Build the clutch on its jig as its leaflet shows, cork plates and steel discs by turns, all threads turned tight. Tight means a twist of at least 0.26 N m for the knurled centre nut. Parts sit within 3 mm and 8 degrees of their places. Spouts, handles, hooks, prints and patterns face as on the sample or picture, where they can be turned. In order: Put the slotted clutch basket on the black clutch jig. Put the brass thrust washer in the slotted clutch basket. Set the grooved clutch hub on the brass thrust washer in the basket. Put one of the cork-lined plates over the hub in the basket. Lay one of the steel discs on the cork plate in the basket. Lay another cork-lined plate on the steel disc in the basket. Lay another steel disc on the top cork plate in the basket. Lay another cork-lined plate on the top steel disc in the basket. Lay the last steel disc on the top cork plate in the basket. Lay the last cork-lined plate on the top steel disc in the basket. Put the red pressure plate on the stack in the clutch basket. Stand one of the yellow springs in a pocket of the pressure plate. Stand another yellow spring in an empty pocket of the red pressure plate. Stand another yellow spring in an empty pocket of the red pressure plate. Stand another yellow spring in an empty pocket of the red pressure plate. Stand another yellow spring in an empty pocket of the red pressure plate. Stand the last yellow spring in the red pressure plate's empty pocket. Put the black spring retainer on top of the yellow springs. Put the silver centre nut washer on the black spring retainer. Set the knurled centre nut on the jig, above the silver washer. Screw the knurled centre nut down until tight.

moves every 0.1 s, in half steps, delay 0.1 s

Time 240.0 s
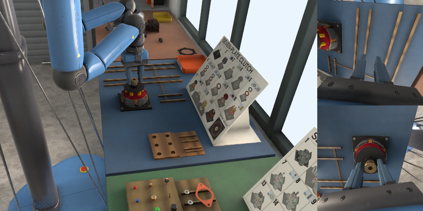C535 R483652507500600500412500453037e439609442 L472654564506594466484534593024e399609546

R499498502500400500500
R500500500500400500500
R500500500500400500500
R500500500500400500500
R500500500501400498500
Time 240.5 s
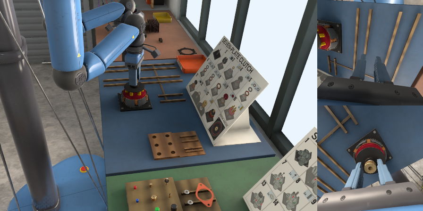C535 R483652508500600500498500400037e439609442 L472654564506594466484534593024e399609546

R500500500501402498500
R500500500500416500500
R500500500500436500500
R500498500500466500500
R498498499500490500500
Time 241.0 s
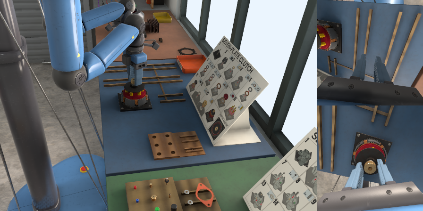C535 R483652508500600500565500424037e439609442 L472654564506594466484534593024e399609546

hold
R500500500
R500500500500500500463
hold
hold
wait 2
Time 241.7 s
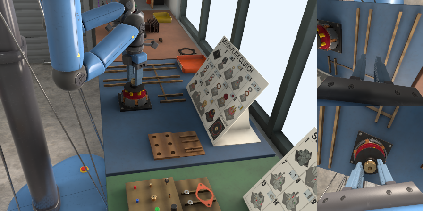C535 R483652508500600500568500427031e439609442 L472654564506594466484534593024e399609546

hold
R500500500500504500500
R500500500500528500500
R500500500500556500500
R500500500500580500500
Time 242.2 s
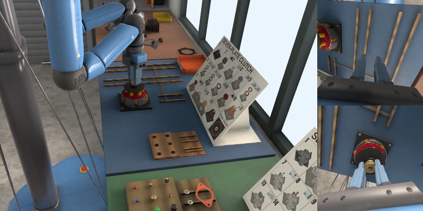C535 R483652508500600500561500421025e439609442 L472654564506594466484534593024e399609546

R500500500500596500500
R500500500500604500500
R500500500500608500500
R500500500500608500500
R500500500500606500500
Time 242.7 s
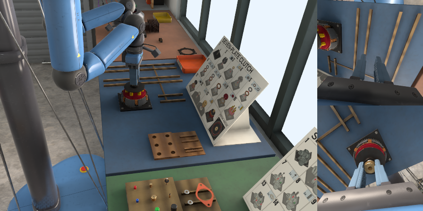C535 R483652507500600500476500403025e439609442 L472654564506594466484534593024e399609546

R499500502502606501500
R499500502502608501500
R501500503500608500500
R501500503500606500500 L500500500
R501500503502606501500
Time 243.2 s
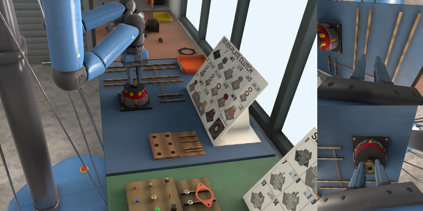C535 R482652507500600499405500470025e439609442 L472654564506594466484534593024e399609546

R501500503500608500500
R501500503500608500500
R501500503501606498500
R502500501501606498500
R504500502500608500500
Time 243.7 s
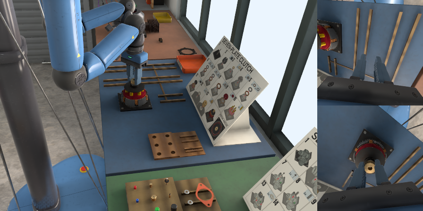C535 R482652507500600500425500566025e439609442 L472654564506594466484534593024e399609546

R504500502500608500500
R504500502501606498500
R504500502501606498500
R504500502501608498500
R504500502501608498500
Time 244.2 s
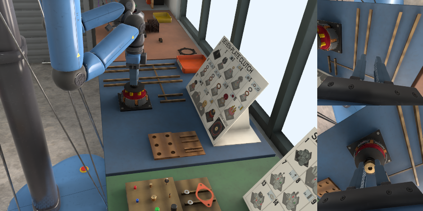C535 R482652507499600500517500599025e439609442 L472654564506594466484534593024e399609546

R503500499500606500500
R503500499500606500500
R503500499498608499500
R503500499498608499500
R503500499500604500500
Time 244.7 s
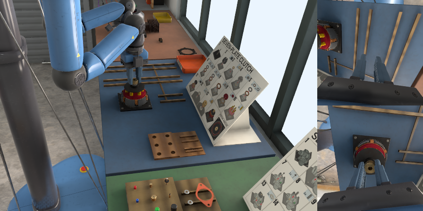C535 R482652508500600501596500526025e439609442 L472654564506594466484534593024e399609546

R503500499500588500500
R503500499498568499500
R501500498500538500500
R501500498500512500500
hold
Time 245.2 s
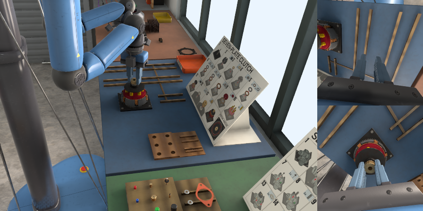C535 R482652508500600501594500466025e439609442 L472654564506594466484534593024e399609546

hold
R501500498500500500511
hold
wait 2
R500500500
hold
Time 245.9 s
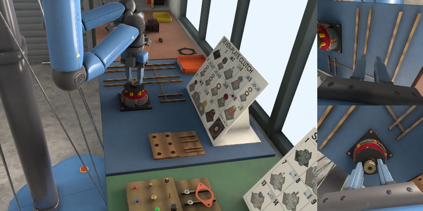C535 R483652507500600501594500465036e439609442 L472654564506594466484534593024e399609546

R500498500500486500500
R500498500500460500500
R500500500500432500500
R500500500498408499500
R500500500500396500500
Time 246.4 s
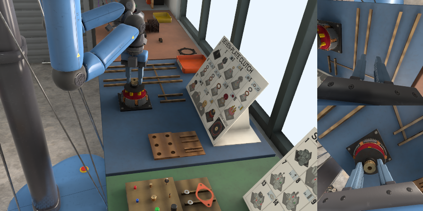C535 R483652508500600501600500494036e439609442 L472654564506594466484534593024e399609546

R500500500500394500500
R500500500500394500500
R500500500500394500500
R500500500500394500500
R498500499500392500500
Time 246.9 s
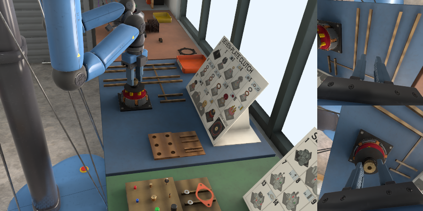C535 R483652508500600500550500587036e439609442 L472654564506594466484534593024e399609546

R498498499500392500500
R500498500500394500500
R500500500500394500500
R500500500500394500500
R500500500500394500500
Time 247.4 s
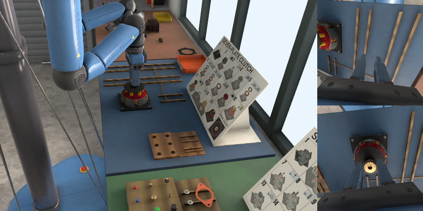C535 R483652508500600500461500592036e439609442 L472654564506594466484534593024e399609546

R500500500500392500500
R500500500500392500500
R500500500501394498500
R500498500501394498500
R500498500500392500500
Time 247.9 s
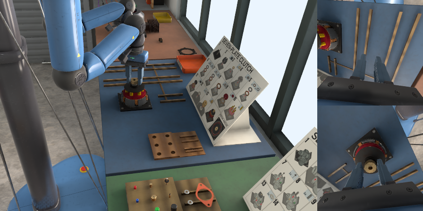C535 R483652508500600500401500514036e439609442 L472654564506594466484534593024e399609546

R500500500498392499500
R500500500498394499500
R500500500500394500500
R500500500500394500500
R500500500500394500500
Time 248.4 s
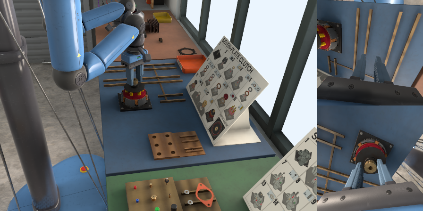C535 R483652508500600500437500423036e439609442 L472654564506594466484534593024e399609546

R500500500500392500500
R500500500500392500500
R498498499500394500500
R498498499500404500500
R500500500500420500500
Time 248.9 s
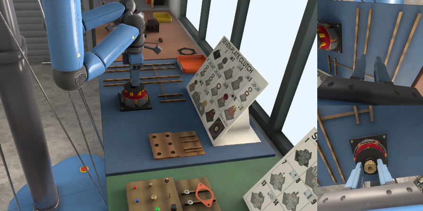C535 R483652508500600500533500406036e439609442 L472654564506594466484534593024e399609546

R500500500500446500500
R500500500500476500500
hold
hold
R500500500500502500464
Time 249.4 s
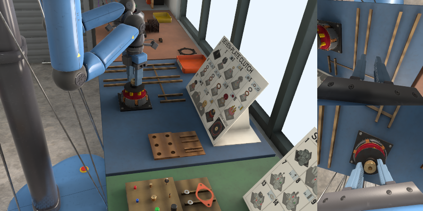C535 R483652508500600500569500428036e439609442 L472654564506594466484534593024e399609546

hold
hold
R500498500
hold
hold
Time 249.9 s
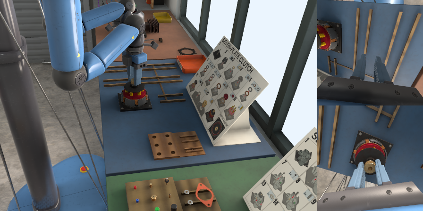C535 R482652508500600500569500427028e439609442 L472654564506594466484534593024e399609546

R500498500500504500500
R500498500500526500500
R500498500500554500500
R500498500500580500500
R500498500500598500500
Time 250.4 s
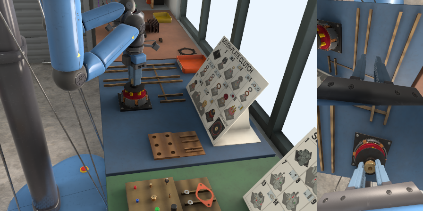C535 R483652508500600500552500414027e439609442 L472654564506594466484534593024e399609546

R500498500500606500500
R500498500500608500500
R500498500500608500500
R500498500500606500500
R500498500500606500500
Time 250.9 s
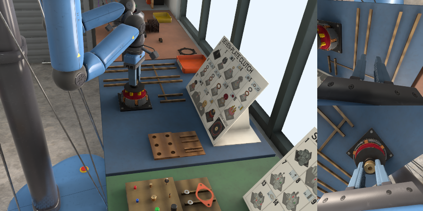C535 R483652507500600500457500410027e439609442 L472654564506594466484534593024e399609546

R500498500500608500500
R502498501500608500500
R501498503500608500500
R501498503500606500500
R501498503500606500500
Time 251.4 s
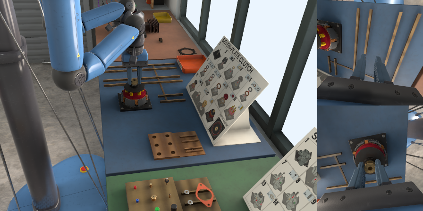C535 R482652507500600500400500491027e439609442 L472654564506594466484534593024e399609546

R502498501500608500500
R502498501500608500500
R502498501500606500500
R502498501500606500500
R502498501500608500500
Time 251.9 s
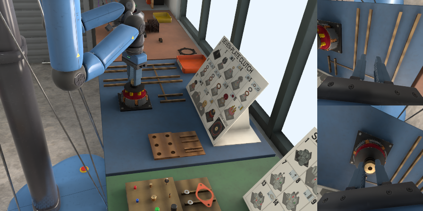C535 R482652507500600500440500580027e439609442 L472654564506594466484534593024e399609546

R502498501500608500500
R502498501500606500500
R502498501500608500500
R502498501500608500500
R503498499500606500500
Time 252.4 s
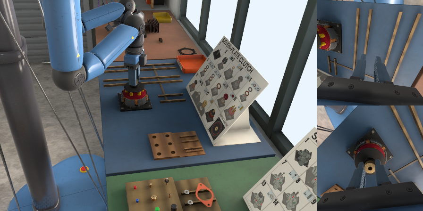C535 R482652508500600500547500588027e439609442 L472654564506594466484534593024e399609546

R503498499500606500500
R503498499500608500500
R503498499500608500500
R503498499500604500500
R503498499500588500500
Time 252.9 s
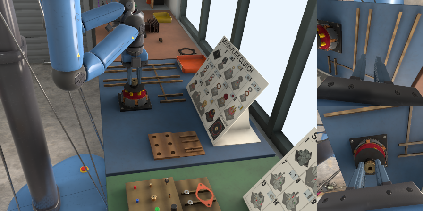C535 R482652508500600500599500516027e439609442 L472654564506594466484534593024e399609546

R501498498500568500500
R501498498500540500500
hold
hold
R501498498500498500510
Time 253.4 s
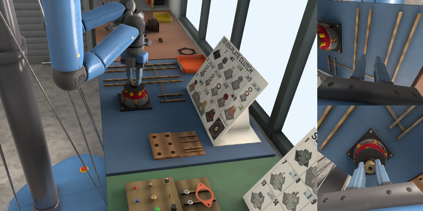C535 R482652508500600500593500464027e439609442 L472654564506594466484534593024e399609546

R501498498500498500509
hold
hold
R500500500500496500500
R500500500500472500500
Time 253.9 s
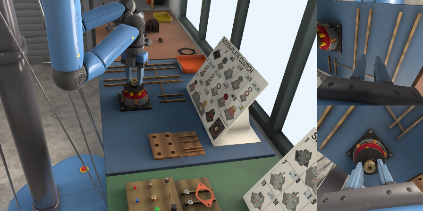C535 R483652507500600500594500465036e439609442 L472654564506594466484534593024e399609546

R500500500500444500500
R500500500500420500500
R498500499500402500500
R498500499500394500500
R500500500500394500500
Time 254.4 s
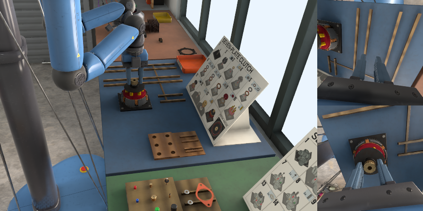C535 R483652507500600500595500532036e439609442 L472654564506594466484534593024e399609546

R500500500500394500500
R500498500500392500500
R500498500500392500500
R500500500500394500500
R500500500500394500500
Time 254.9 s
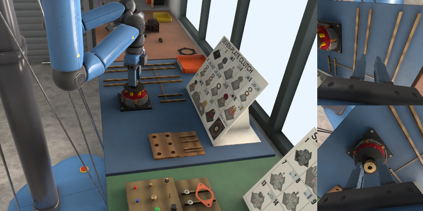C535 R483652507500600500521500598036e439609442 L472654564506594466484534593024e399609546

R500500500500392500500
R500500500500392500500
R500500500500394500500
R500498500500394500500
R500498500501392498500
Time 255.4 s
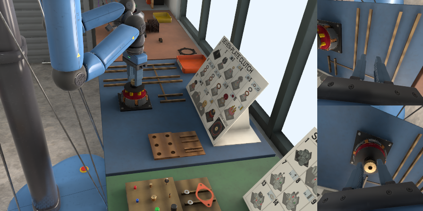C535 R483652508499600500427499569036e439609442 L472654564506594466484534593024e399609546

R500500500501392498500
R498500499498394499500
R500500500498394499500
R500500500500392500500
R500500500500392500500
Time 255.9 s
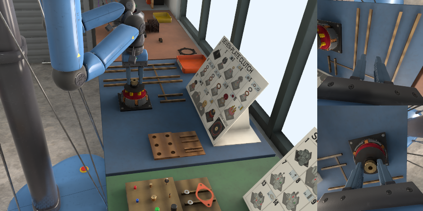C535 R483652508500600500404500473036e439609442 L472654564506594466484534593024e399609546

R500500500500394500500
R500498500500394500500
R500498500500392500500
R500500500500392500500
R500500500500394500500
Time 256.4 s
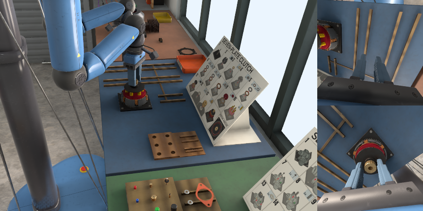C535 R483652508500600500473500404036e439609442 L472654564506594466484534593024e399609546

R500500500500394500500
R500500500500396500500
R500500500500410500500
R500498500500432500500
R498498499500462500500
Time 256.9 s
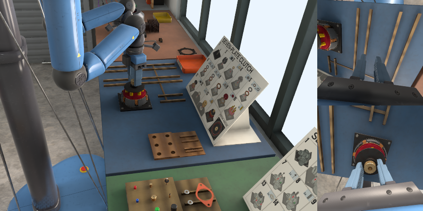C535 R483652508500600500565500424036e439609442 L472654564506594466484534593024e399609546

hold
R500500500
hold
R500500500500500500464
hold
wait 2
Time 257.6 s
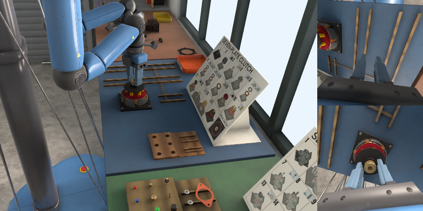C535 R483652508500600500569500428036e439609442 L472654564506594466484534593024e399609546

hold
hold
R500500500500504500500
R500500500500528500500
R500500500500556500500
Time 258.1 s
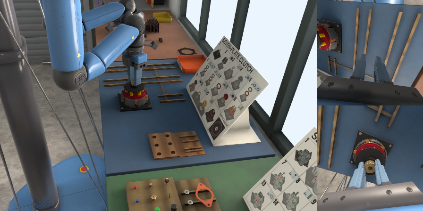C535 R482652508500600500566500425026e439609442 L472654564506594466484534593024e399609546

R500500500500580500500
R500500500500598500500
R500500500500606500500
R500500500500606500500
R500500500500606500500
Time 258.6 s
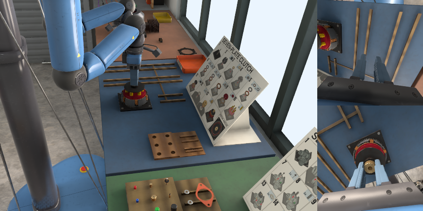C535 R483652507500600500477500403026e439609442 L472654564506594466484534593024e399609546

R500500500500608500500
R500500500500608500500
R500500500500606500500
R500500500500606500500
R502500501500608500500
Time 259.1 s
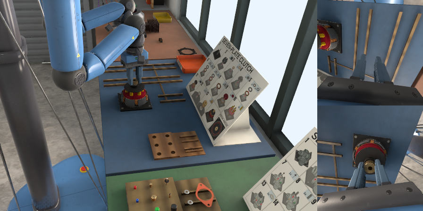C535 R482652507500600500409500460026e439609442 L472654564506594466484534593024e399609546

R502500501500608500500
R502500501500608500500
R502500501500608500500
R502500501500606500500
R502500501500606500500
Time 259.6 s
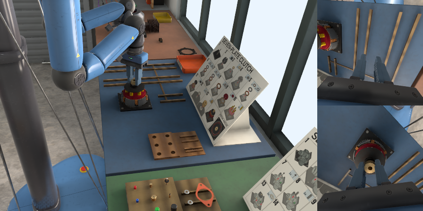C535 R482652507500600500425500566026e439609442 L472654564506594466484534593024e399609546

R502500501500608500500
R502500501500608500500
R502500501500606500500
R502500501500606500500
R503500499500608500500
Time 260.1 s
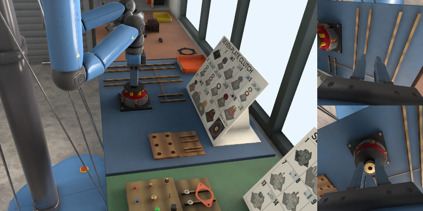C535 R482653507500600500507500600026e439609442 L472654564506594466484534593024e399609546

R503500499500608500500
R503500499500608500500
R503500499500606500500
R503500499500606500500
R503500499500608500500
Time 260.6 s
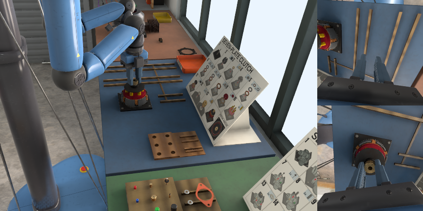C535 R482653508500600500589500546026e439609442 L472654564506594466484534593024e399609546

R503500499500604500500
R501500498500588500500
R501500498500568500500
R501500498500540500500
hold
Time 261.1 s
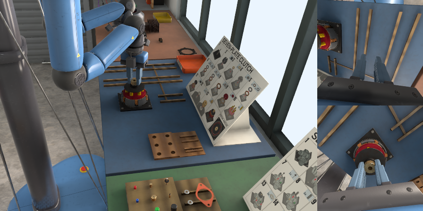C535 R482653508500600500595500467026e439609442 L472654564506594466484534593024e399609546

hold
hold
R501500498500500500510
hold
hold
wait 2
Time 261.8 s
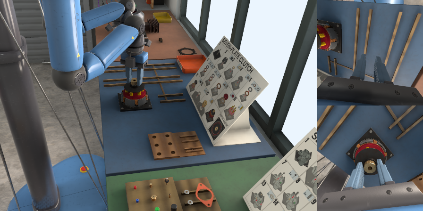C535 R483653507500600500593500464036e439609442 L472654564506594466484534593024e399609546

hold
R500500500500484500500
R500500500500458500500
R500500500500432500500
R500498500500410500500
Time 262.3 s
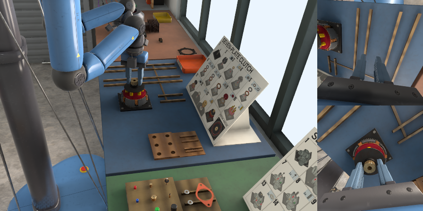C535 R483653507500600500599500486036e439609442 L472654564506594466484534593024e399609546

R500498500500396500500
R500500500500392500500
R500500500500394500500
R500500500500394500500
R500500500500392500500
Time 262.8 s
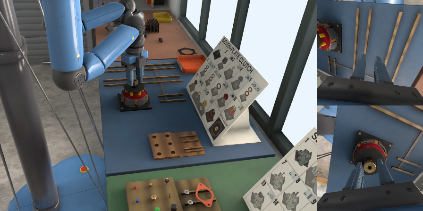C535 R483653507500600500566500575036e439609442 L472654564506594466484534593024e399609546

R500500500500392500500
R498500499500394500500
R498500499500394500500
R500498500500394500500
R500498500500392500500
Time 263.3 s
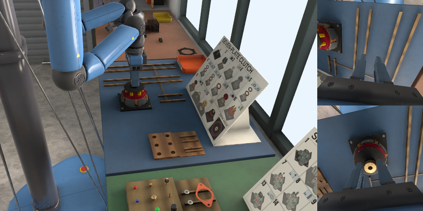C535 R482653507500600500470499595036e439609442 L472654564506594466484534593024e399609546

R500500500501392498500
R500500500501394498500
R500500500498394499500
R500500500498392499500
R500500500500392500500
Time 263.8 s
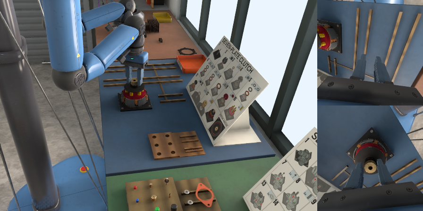C535 R483653507500600500401500513036e439609442 L472654564506594466484534593024e399609546

R500500500500394500500
R500500500500394500500
R500500500500394500500
R500500500500392500500
R500498500500392500500
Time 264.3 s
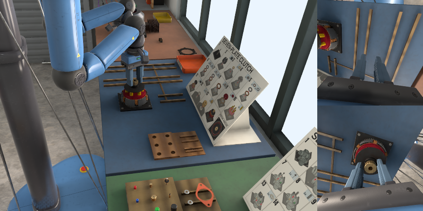C535 R483653507500600500429500429036e439609442 L472654564506594466484534593024e399609546

R500498500500394500500
R500500500500394500500
R498500499501394498500
R498500499501392498500
R500500500500402500500
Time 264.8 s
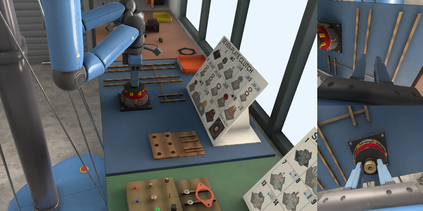C535 R482653507500600500534500406036e439609442 L472654564506594466484534593024e399609546

R500500500500420500500
R500500500500448500500
R500500500500478500500
R500498500500494500500
hold
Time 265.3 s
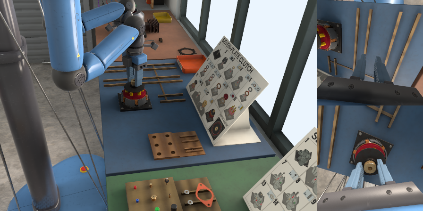C535 R483653507500600500569500428036e439609442 L472654564506594466484534593024e399609546

R500500500
R500500500500502500464
hold
R500500500500500500500
hold
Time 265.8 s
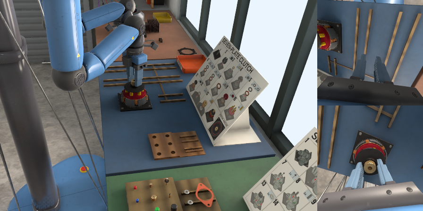C535 R483653507500600500569500428033e439609442 L472654564506594466484534593024e399609546

hold
hold
R501500498500514500500
R501500498500540500500
R501500498500568500500
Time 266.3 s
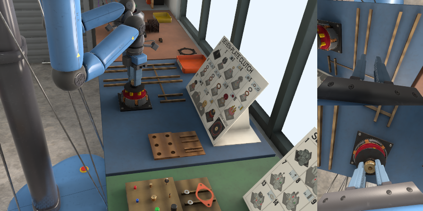C535 R482653508500600500558500419027e439609442 L472654564506594466484534593024e399609546

R500500500500592500500
R500500500500604500500
R500500500500606500500
R500500500500608500500
R500500500500608500500
